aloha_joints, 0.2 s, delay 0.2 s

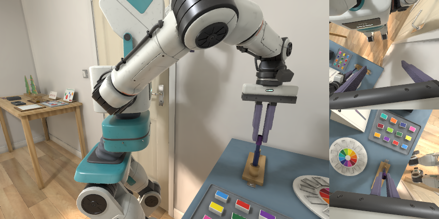R joints 131 38 -129 88 -59 82 152, 500 -254 153, 0 0 -100, -90 43 0, 15. L joints 161 8 -125 58 -22 115 -137, 361 92 463, 0 0 -100, 0 100 0, 128. Torso joints 284. Base. Camera 179 -683 360, 4 97 -25, 100 -4 0
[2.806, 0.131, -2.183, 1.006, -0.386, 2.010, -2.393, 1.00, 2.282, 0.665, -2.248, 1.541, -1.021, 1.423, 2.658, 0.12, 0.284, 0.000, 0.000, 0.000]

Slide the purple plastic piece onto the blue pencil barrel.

[2.806, 0.132, -2.183, 1.007, -0.386, 2.010, -2.393, 1.00, 2.246, 0.674, -2.262, 1.570, -1.050, 1.372, 2.674, 0.00, 0.284, 0.000, 0.000, 0.000]
